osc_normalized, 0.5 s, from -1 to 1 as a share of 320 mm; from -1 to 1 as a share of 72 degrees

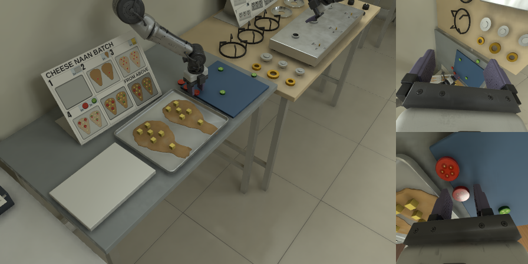R 174 -270 34, 0 0 -100, -23 97 0, 43. L 156 248 292, -64 -31 -71, 64 30 -71, 94. Base. Camera 1310 -779 1065, -63 29 -72, 41 91 1

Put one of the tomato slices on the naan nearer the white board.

[0.000, 0.000, -0.017, 0.000, 0.000, 0.000, 0.15, 0.000, 0.000, 0.000, 0.000, 0.000, 0.000, -1.00, 0.000, 0.000, 0.000]
